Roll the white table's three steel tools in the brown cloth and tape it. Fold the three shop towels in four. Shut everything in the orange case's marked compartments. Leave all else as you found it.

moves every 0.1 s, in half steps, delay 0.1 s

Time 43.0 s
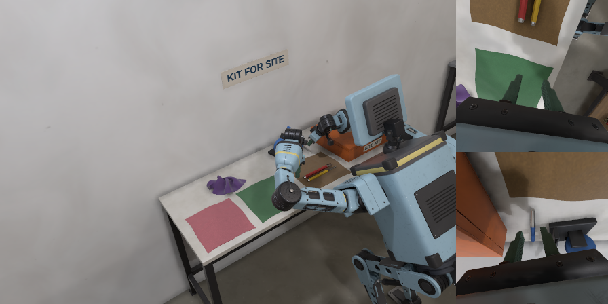C535 R582789668470583548424510436034e672759657 L549775584500600500550500414040e530743512

R476540537492520511500
R478534535495518509500
R479528531497512508500
R481524530499508506500
R484518526
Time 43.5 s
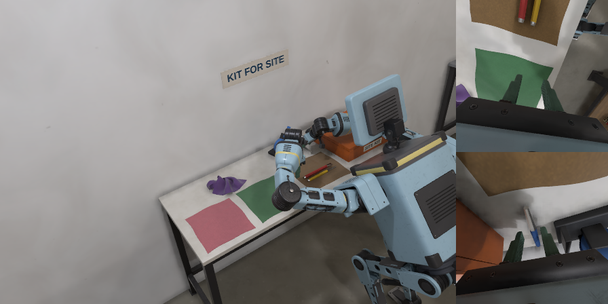C535 R576798677471583548415501447034e668765654 L548776584500600500550500414040e530743512

R487514520
R492508515
R495504509
hold
hold
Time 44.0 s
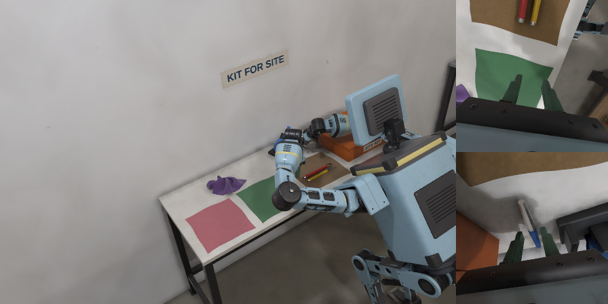C535 R574800681471582548415500448034e666766653 L548776584500600500550500414040e530743512

hold
R500502502
R497504506
R495508505
R495508505
R497508508
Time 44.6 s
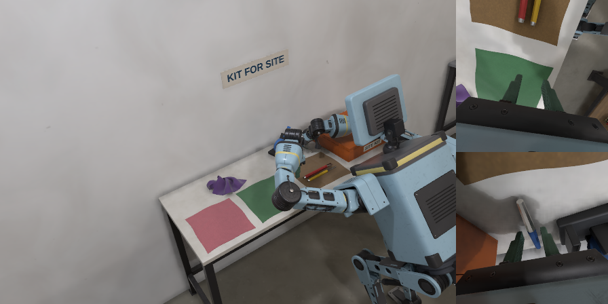C535 R573801682471582548415500448034e666767653 L548776584500600500550500414040e530743512

R497506506
R500508502
R500508500
R500506500
R500508500
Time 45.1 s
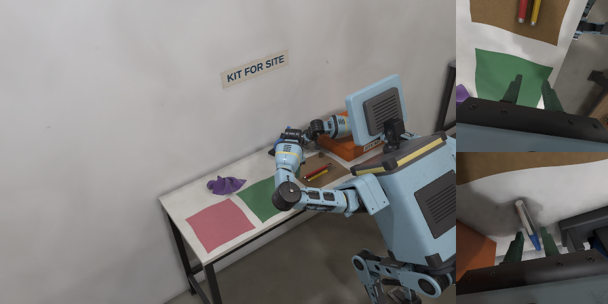C535 R573803682470582549415500448034e665767653 L549776584500600500550500414040e530743512

R500500500
hold
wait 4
R500500500500500500466
hold
hold
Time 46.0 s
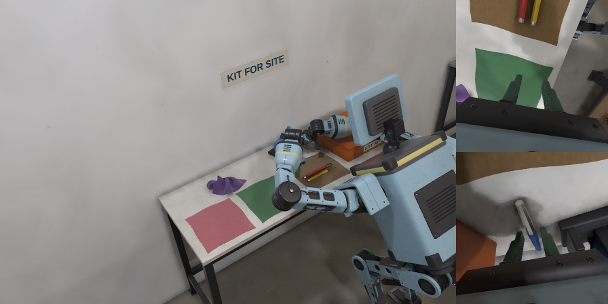C535 R573803682471582549415500448027e665767653 L548776584500600500550500414040e529743512

hold
hold
hold
R514486474498500500500
R528472448
R536468435
